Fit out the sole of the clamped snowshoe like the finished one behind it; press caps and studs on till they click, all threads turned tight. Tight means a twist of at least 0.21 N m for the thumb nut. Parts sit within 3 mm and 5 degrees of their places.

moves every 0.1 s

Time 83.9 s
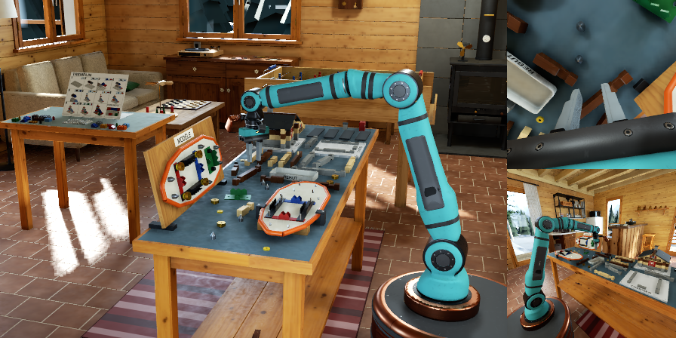C517 R502661818500600499417500444030

R486499588501476500500
R486499588501477500500
R486499587501477500500
R487499587501478500500
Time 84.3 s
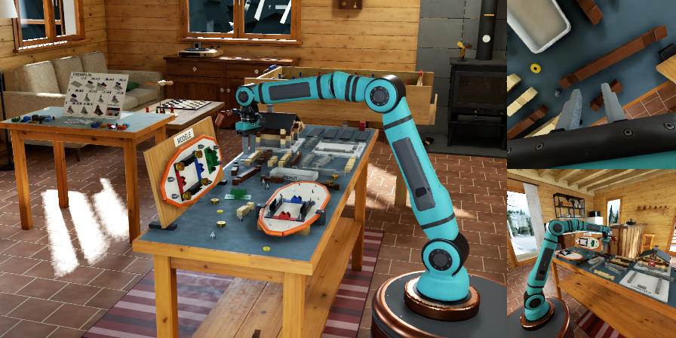C517 R497661847500600499435500424030

R487499586501478501500
R487499586500479500500
R487500584500480501500
R487503581500481500500
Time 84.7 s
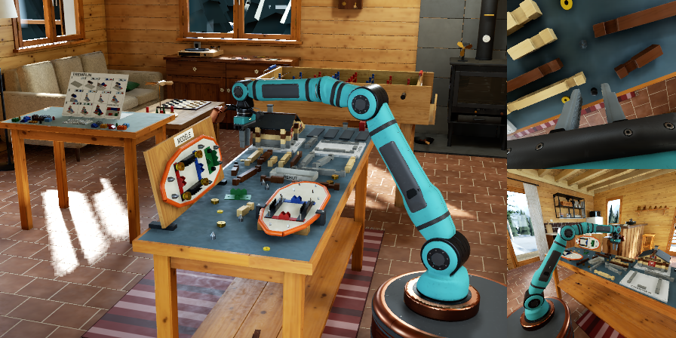C517 R492661878500600499457499410030

R489510571501484500500
R491518558501486500500
R494524541501489500500
R497526525501492500500
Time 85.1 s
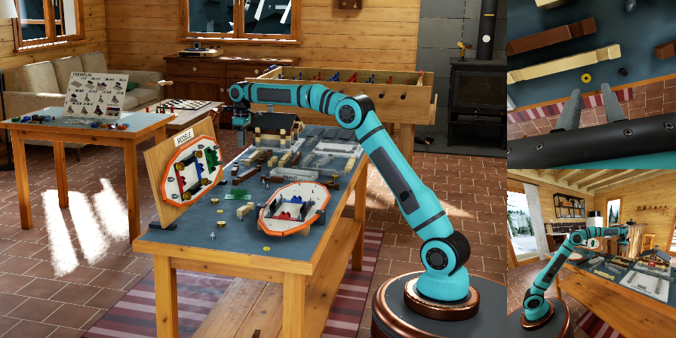C517 R489668896500600500472500404030

R499521512501495500500
R501512504
R501504501500499501500
R501500500
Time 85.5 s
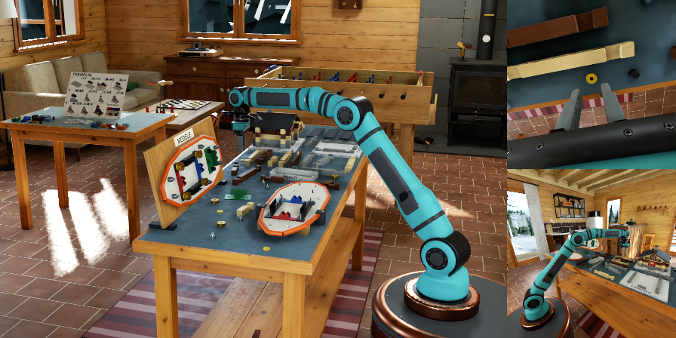C517 R488672898500600500475500403030

hold
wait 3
R501498498
R501498497
hold
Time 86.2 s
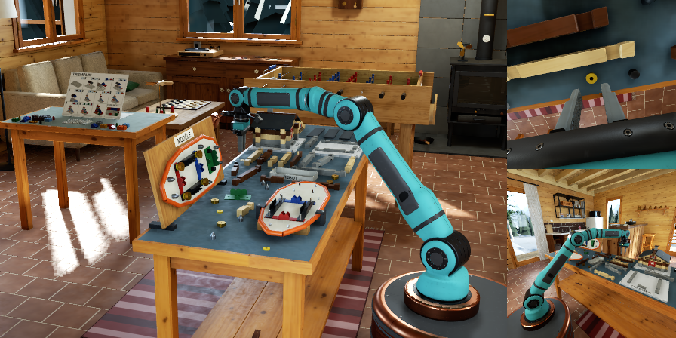C517 R488672898500600500475500403030

hold
hold
hold
R501505500
R500513500
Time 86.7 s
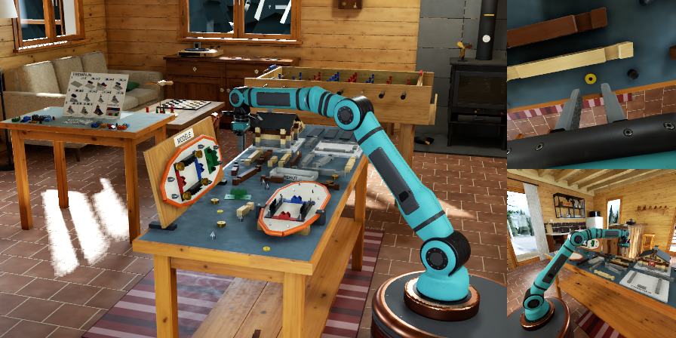C517 R488672898500600500475500403030

R500521500
R500524499
R500522499
R501518499
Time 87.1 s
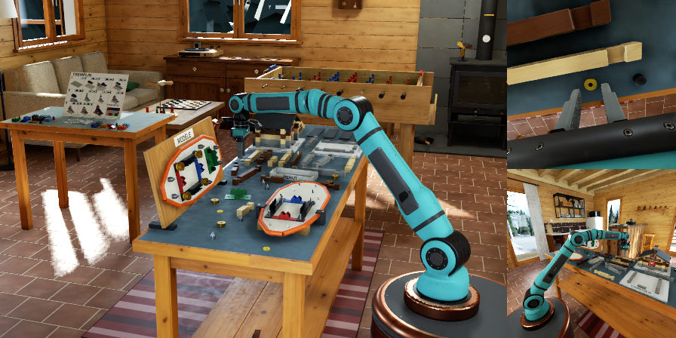C517 R488679898500600500475500403030

R501511499
R501505499
hold
hold
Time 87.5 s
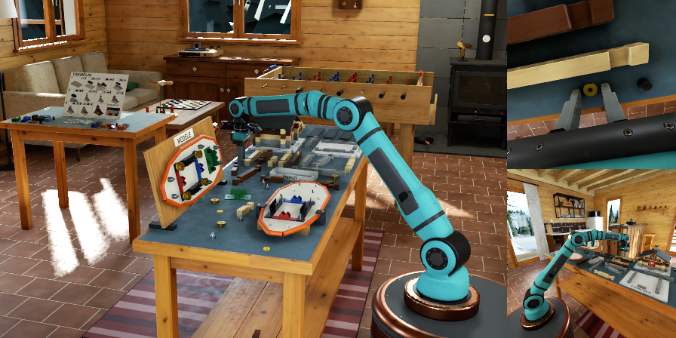C517 R488683898500600500475500403030

R501498500500500500483
hold
hold
hold
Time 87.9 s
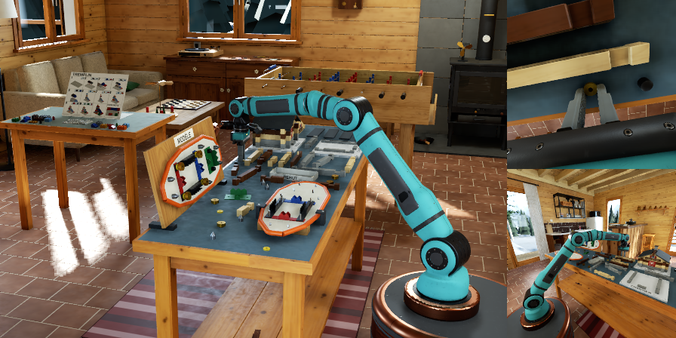C517 R488683898500600500475500403019

R501498499500500500493
R501498499500500500504
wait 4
R501486499
R501472498
R503456494500502500500
R505448488500504500500
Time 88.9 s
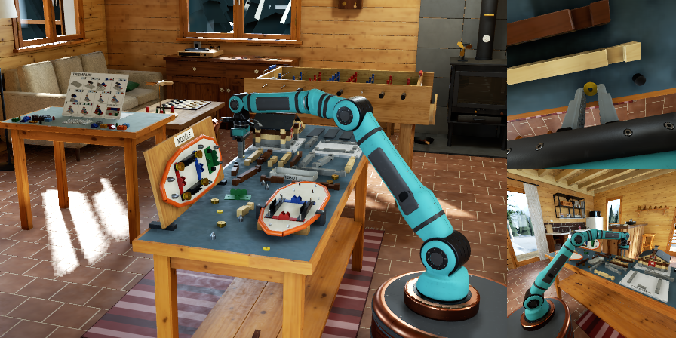C517 R488679898500600500475500403019

R509450478500506500500
R513458468500507500500
R518470455500508500500
R522481444500509500500
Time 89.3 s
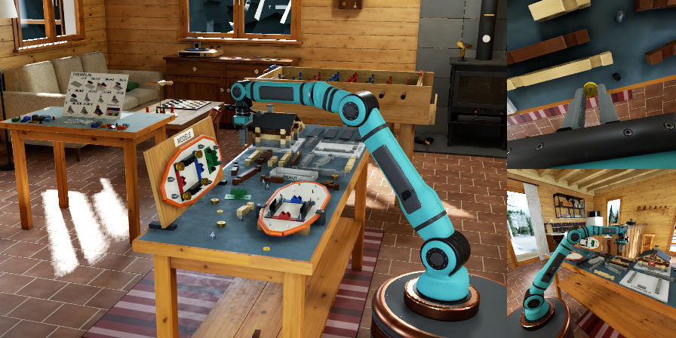C517 R491663889500600500468500405019

R525489433500510500500
R528494425500512500500
R531497421500513500500
R532498418500514500500
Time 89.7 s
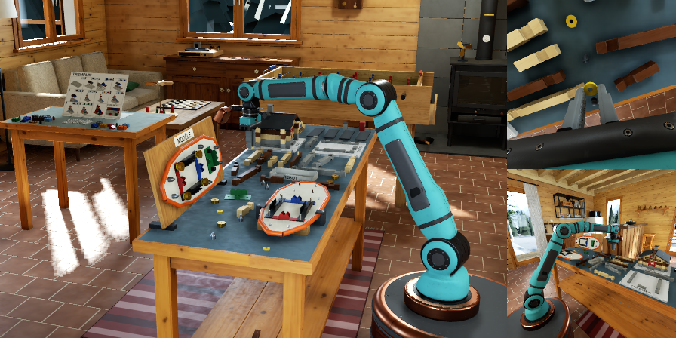C517 R499661870500600500458500409019

R532498418500514500500
R532498418500514500500
R531498418500514500500
R532499418500514500500
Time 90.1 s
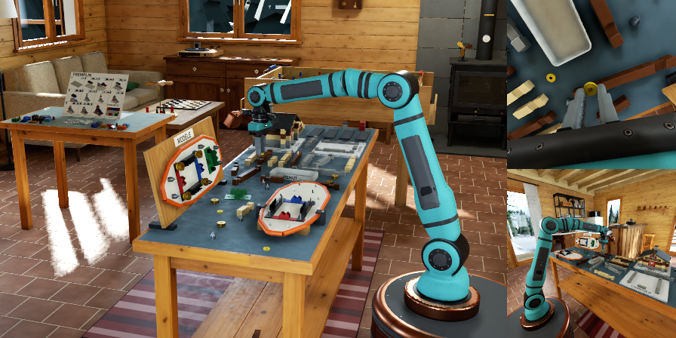C517 R510661841500600501442500418019

R532499418499515500500
R532499418499515500500
R531498418499515500500
R531498418499514500500
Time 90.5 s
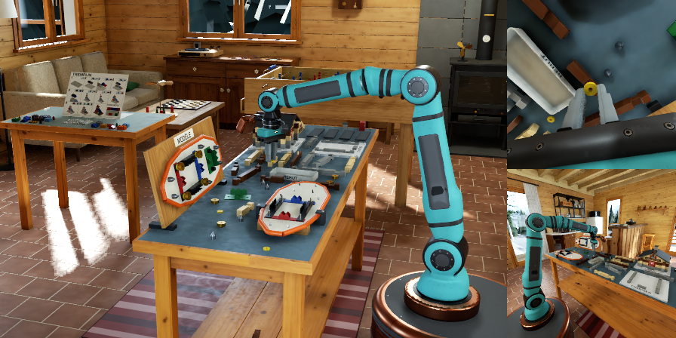C517 R519661818500600500431500428019

R531498418500514500500
R532498418500514500500
R532498418500514500500
R532498418499514500500
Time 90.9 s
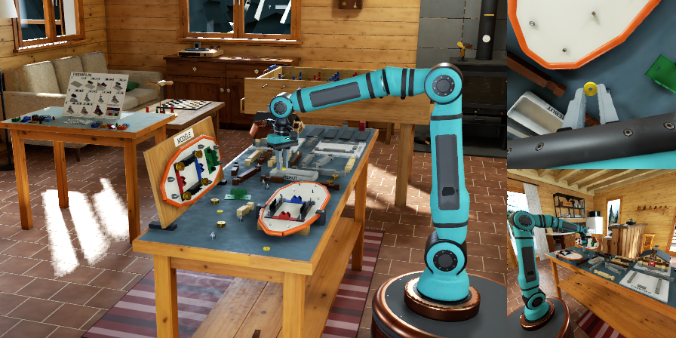C517 R530661789500600501419501441019

R531499418499514500500
R531499418499513500500
R531499419499513500500
R530498421499512500500
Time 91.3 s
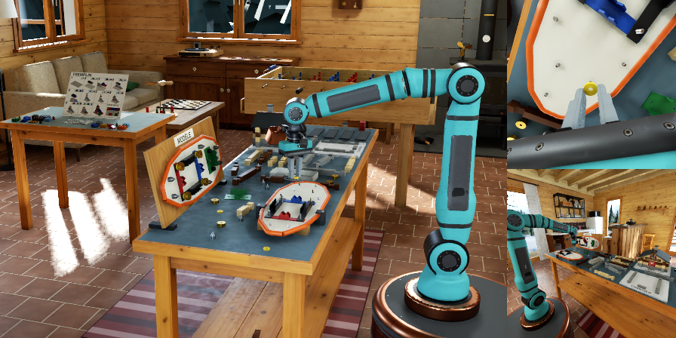C517 R540661763500600501411500454019

R528498427499510500500
R524498436499508500500
R519499450499506499500
R514499464499505499500
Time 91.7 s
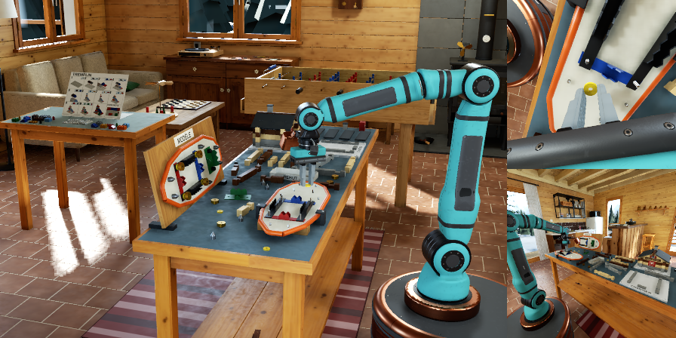C517 R548661741500600501407500464019

R508498479
R504498490
hold
R501499499
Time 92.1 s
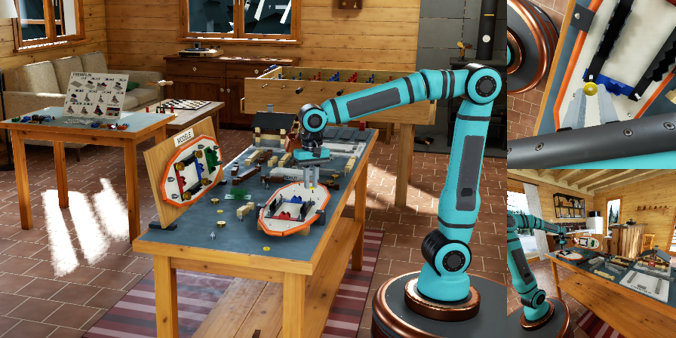C517 R550661736500600500406500466019

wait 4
R501500501
hold
hold
hold
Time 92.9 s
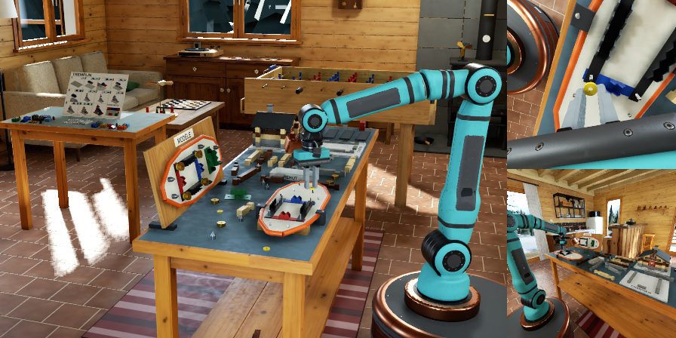C517 R550661736500600500406500466019

R500506500
R500513500
R500519500
R501520500
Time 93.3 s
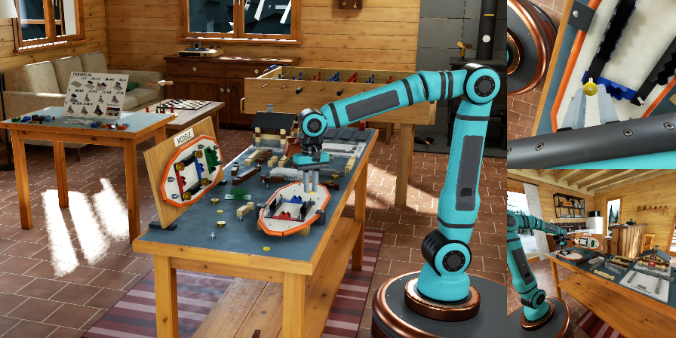C517 R550665736501600500406501466019

R501515500500500501500
R501511500
R501508500
R501508500
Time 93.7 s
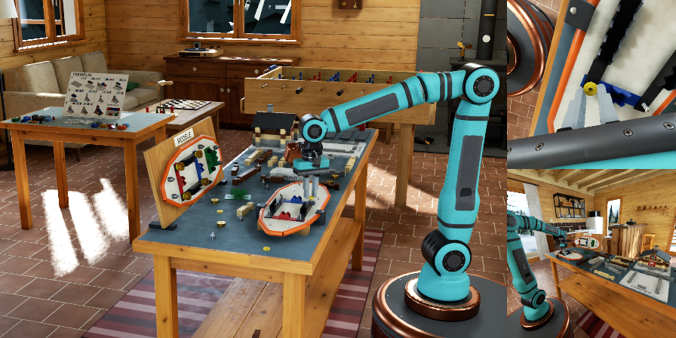C517 R550669736500600500406500466019

R501509500
R501510500
hold
hold
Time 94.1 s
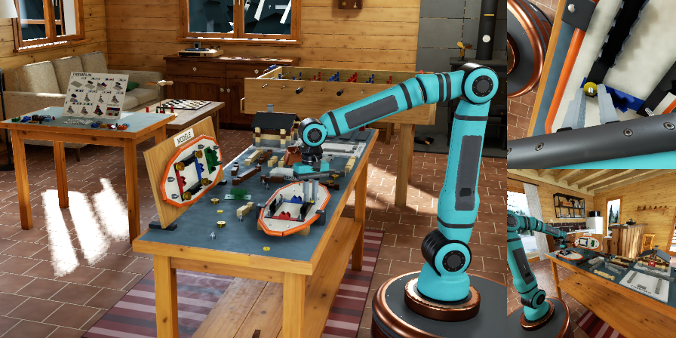C517 R550673736500600500406500466019

hold
hold
R501499500500500500510
hold
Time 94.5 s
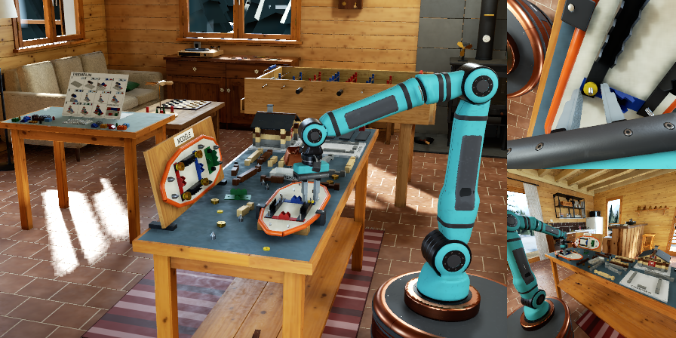C517 R550673736500600500406500466029

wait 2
R501497500
R501487501
R500476503
R498469514500501500500
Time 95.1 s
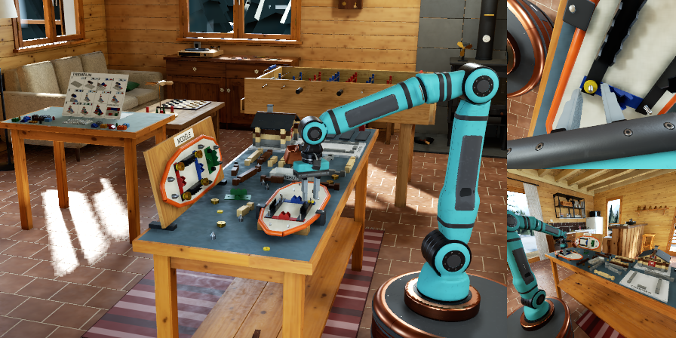C517 R550670736500600500406500466029

R495470528500502500500
R491477550500504500500
R487485568500506500500
R485492580500507500500
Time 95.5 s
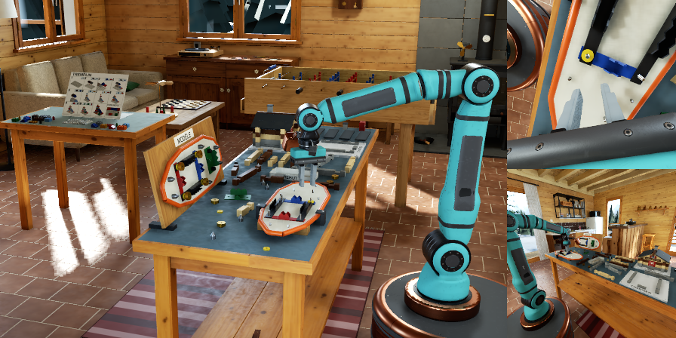C517 R547662749500600500405500469029

R484497586500508500500
R483499589501508500500
R483500590501508500500
R483499590501508500500
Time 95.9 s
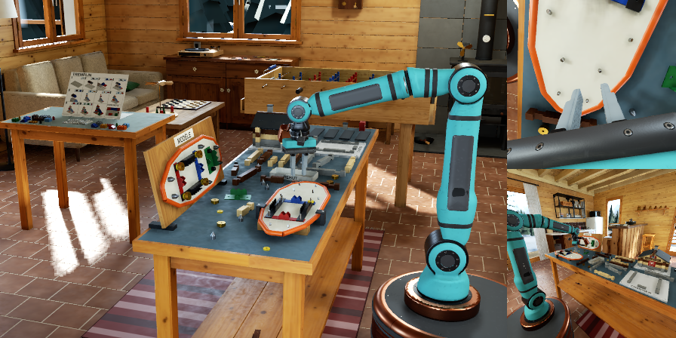C517 R541661776500600499403500478029

R484500590501509500500
R484500590501509500500
R483500590502509500500
R483499590501509500500
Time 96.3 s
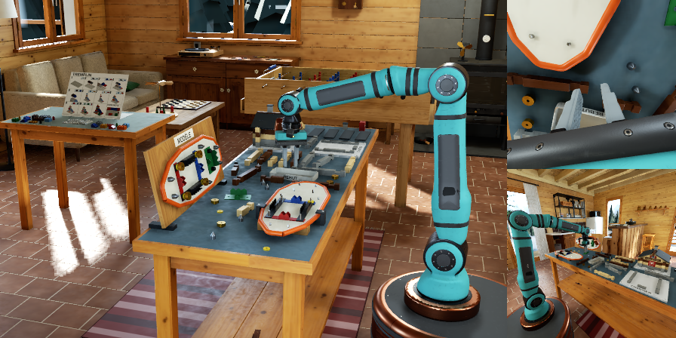C517 R536661801500600499401500486029

R483499590501509500500
R483499590501509500500
R483500589501508500500
R484502586501508500500
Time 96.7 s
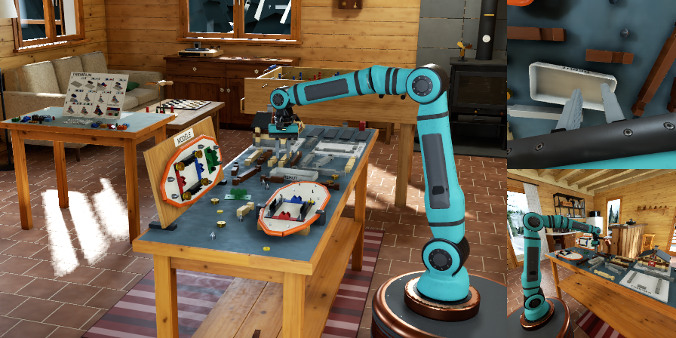C517 R530661833500600499400500497029

R485506581501507500500
R487514569501506500500
R490522554501505500500
R493527535501504500500
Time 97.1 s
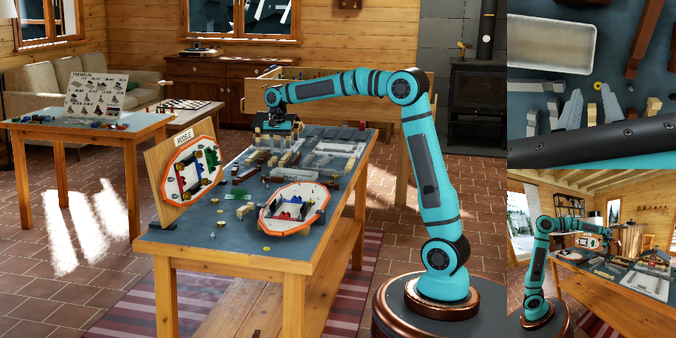C517 R525665857500600499400500504029

R497526520
R499518509
R500509503501501500500
hold
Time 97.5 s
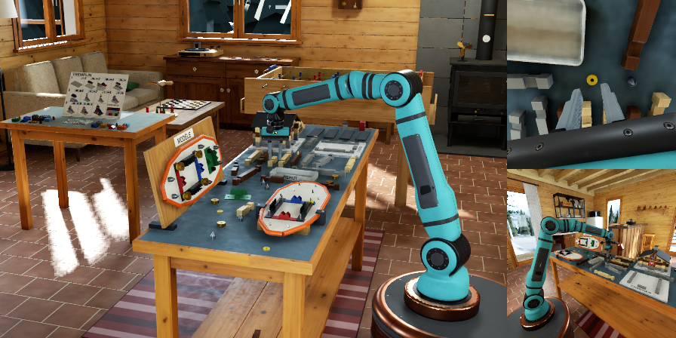C517 R524672862500600499400500506029

hold
hold
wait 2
R501498498
hold
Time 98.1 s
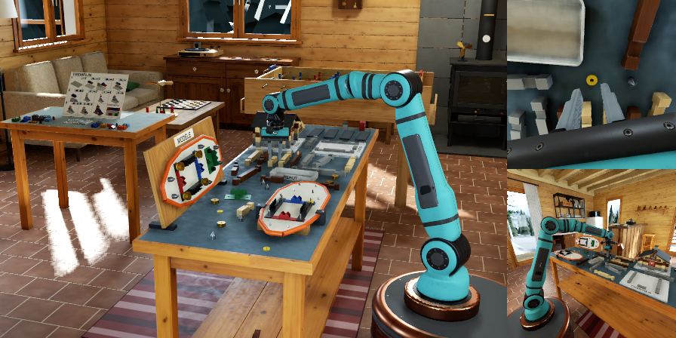C517 R524672862500600500400500507029

hold
hold
hold
R501505499
R500513499
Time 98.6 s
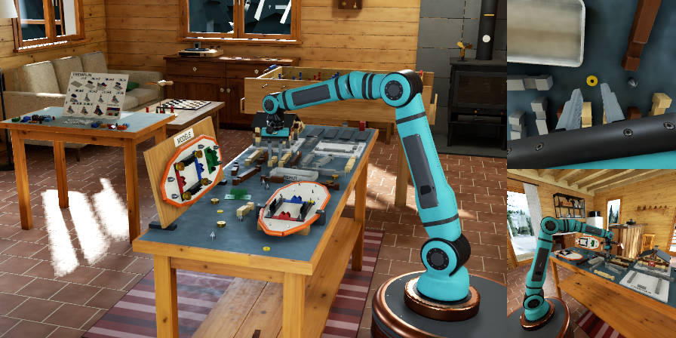C517 R524673862500600500400500507029

R500521499
R500525500
R501523500
R502518499
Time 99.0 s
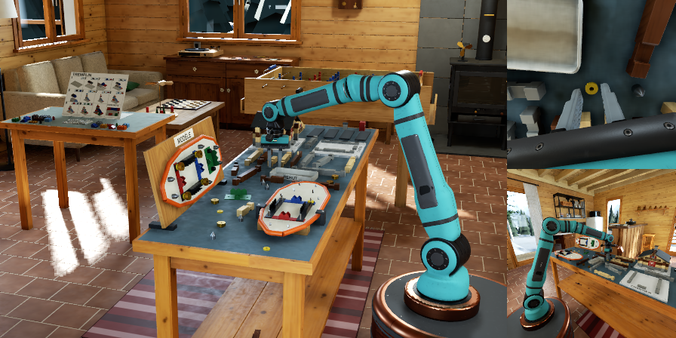C517 R524681862500600500400500507029

R501511499
hold
hold
hold
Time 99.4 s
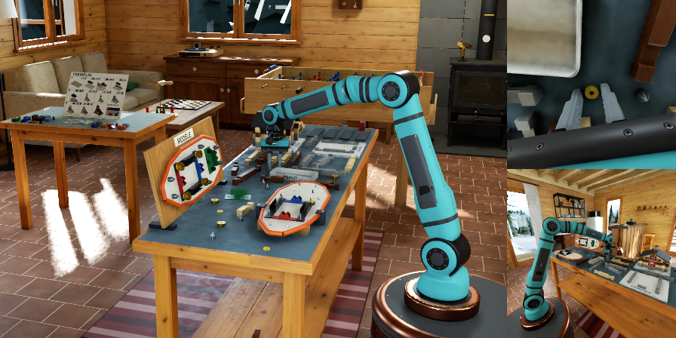C517 R524683862500600500400500507029

R501499500500500501484
hold
hold
R501499499500500500500
R501499499500500500493
hold
R501499499500500500504
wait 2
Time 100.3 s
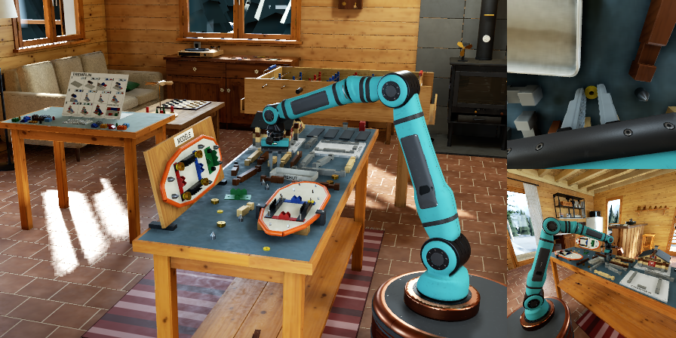C517 R524683862500600500400500507019

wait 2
R501486499
R501472498
R501456494
R501448487
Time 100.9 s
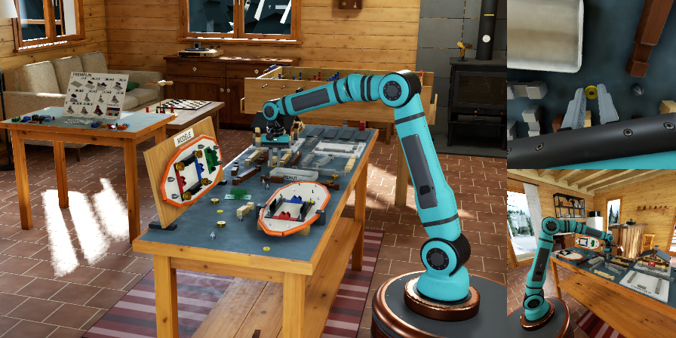C517 R524679862500600500400500507019

R501450476
R502458464
R502471450
R502481438
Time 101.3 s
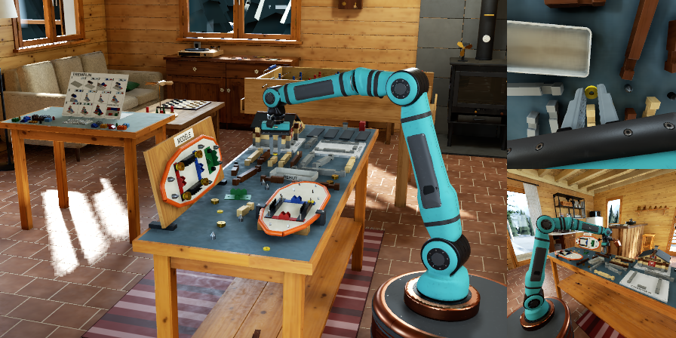C517 R524663852500600500400500507019

R502490426
R503495418
R503497413
R503498411
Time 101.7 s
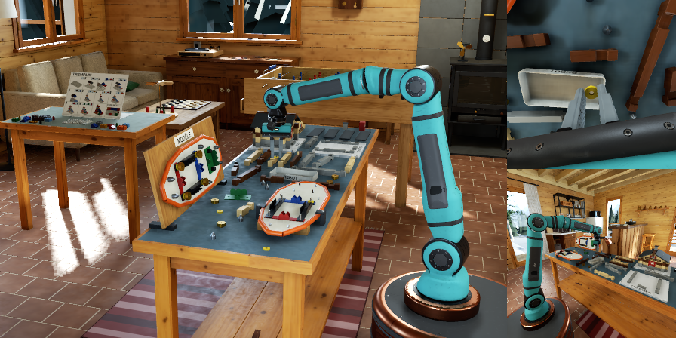C517 R524661831500600500400500507019

R503499411
R503499411
R503499411
R502499411
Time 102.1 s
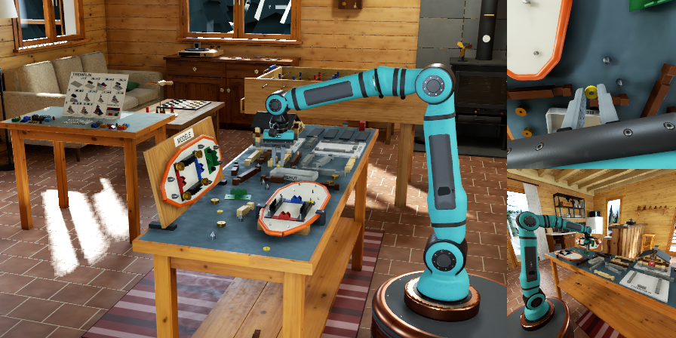C517 R525661799500600501400500507019

R502499410
R502499411
R503499411
R503499413499501500500
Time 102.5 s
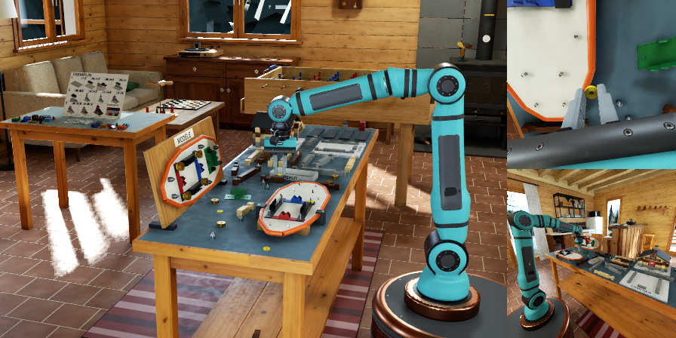C517 R526661771500600501400500507019

R502499420
R502498430
R502499445
R501499460
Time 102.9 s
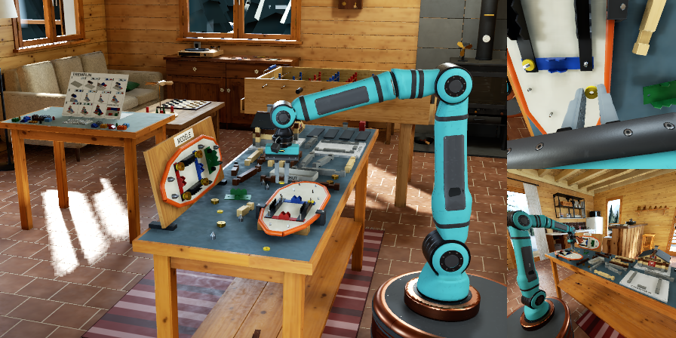C517 R527661748500600501400500508019

R501499476
hold
hold
hold
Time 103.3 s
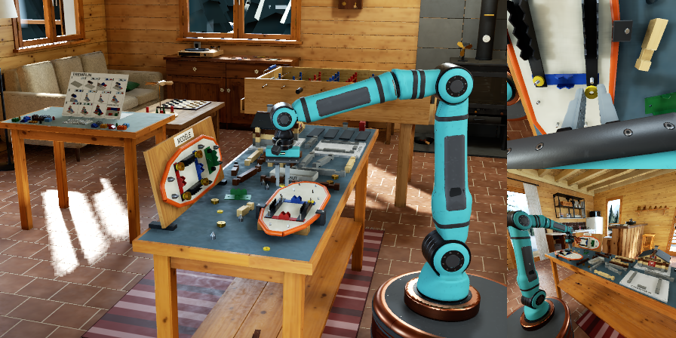C517 R527661742500600500400500508019

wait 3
R500500501
hold
hold
R501499500
hold
hold
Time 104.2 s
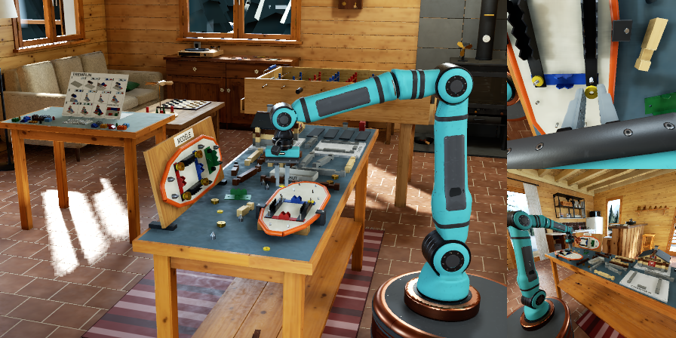C517 R526661742500600500400500508019

R501506500
R501513499
R501519499
R501519499
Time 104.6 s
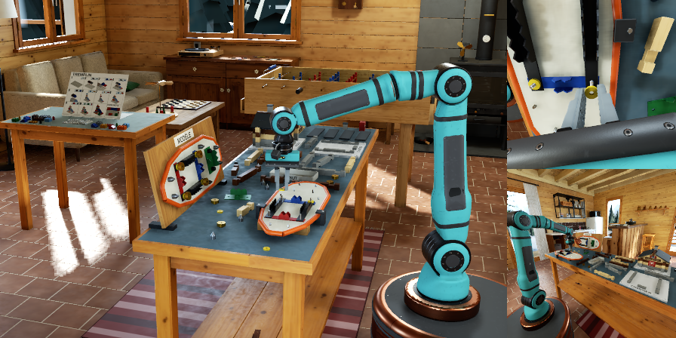C517 R526665742500600500400500508019

R501515500
R501511500
R501508500
R501508500
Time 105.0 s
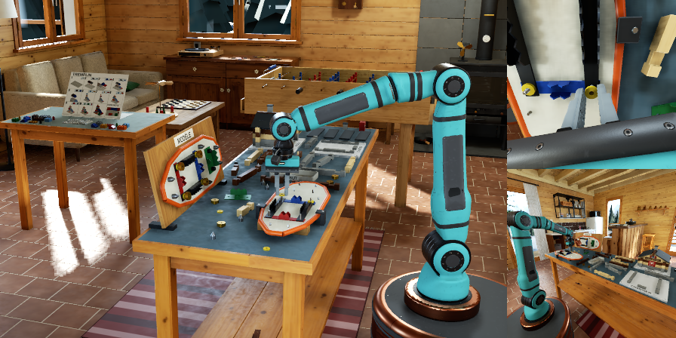C517 R526669742500600500400500508019

R501509500
R501510500
hold
hold
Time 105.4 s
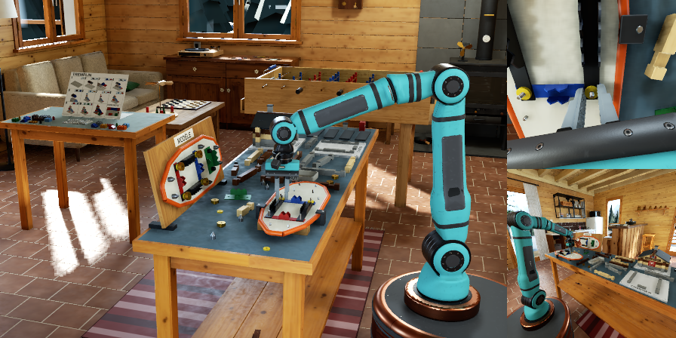C517 R527672742500600500400500508019

hold
hold
R501499500500500500510
hold
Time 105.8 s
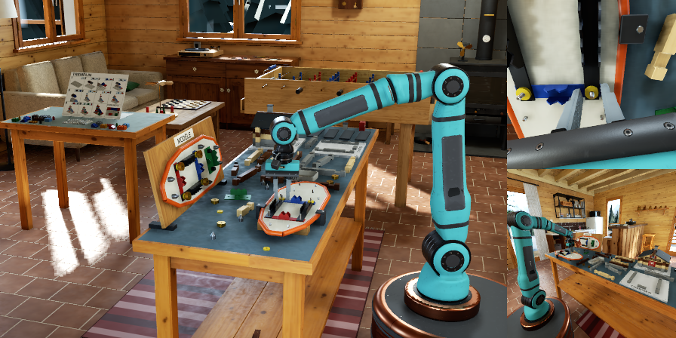C517 R527673742500600500400500508029

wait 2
R500497500
R500487500
R498476500
R488470499500501500500
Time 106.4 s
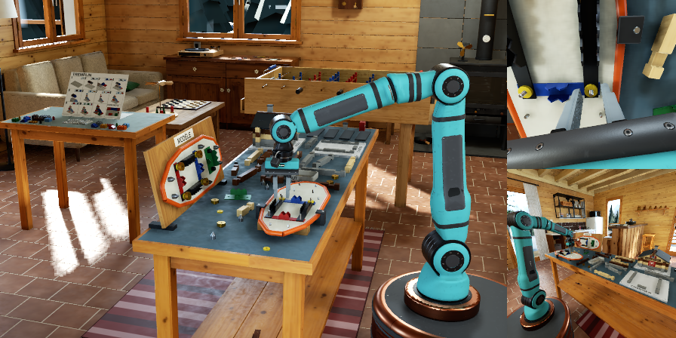C517 R526670742500600500400500508029

R473470498500502500500
R452478496500504500500
R434485495500505500500
R422493494500507500500
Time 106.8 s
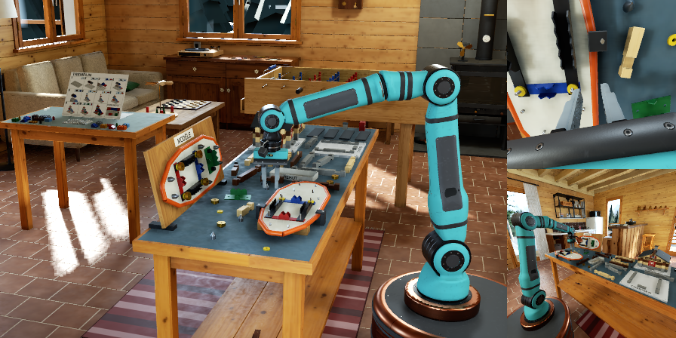C517 R514662741500600500401500511029

R417497494500507500500
R420502494500507501500
R427506495500507501500
R439514496500506501500
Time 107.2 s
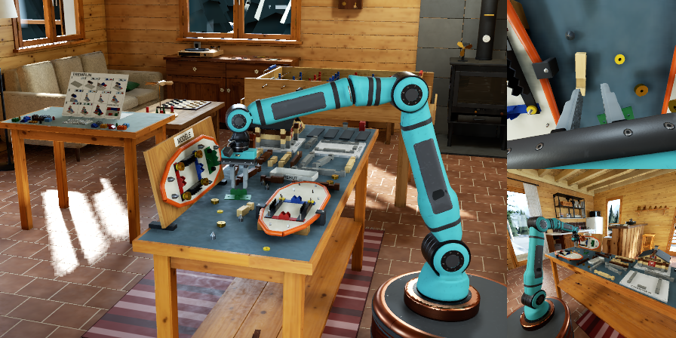C517 R488662739500600500402500519029

R453521497500505501500
R469526498
R483525498500503501500
R493517499
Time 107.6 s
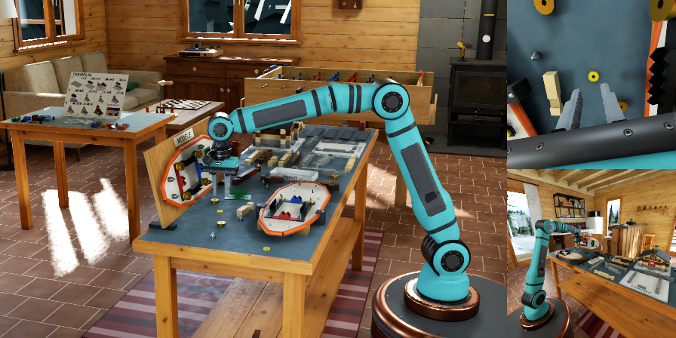C517 R475670738500600500403500523029

hold
hold
hold
hold
R501506500
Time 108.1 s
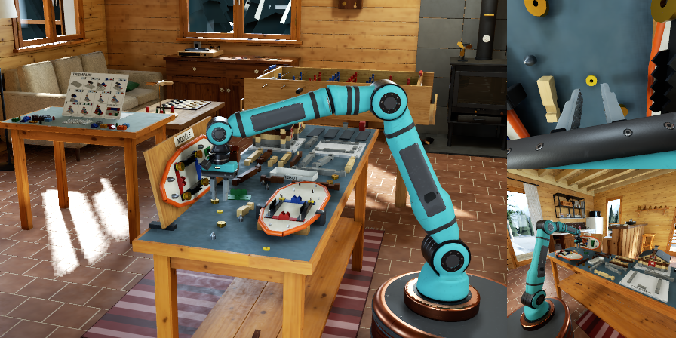C517 R474672738500600500403500525029

R501514500
R501522500
R501524500
R501522500
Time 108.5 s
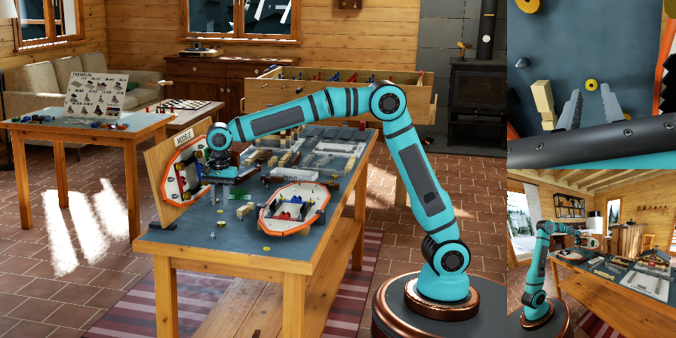C517 R474678738500600500403500524029

R501518500
R501512500
hold
hold
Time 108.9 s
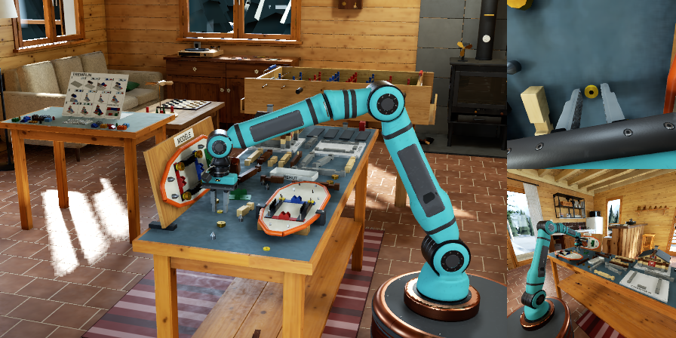C517 R474683738500600500403500524029

hold
R501499500500500500484
hold
hold
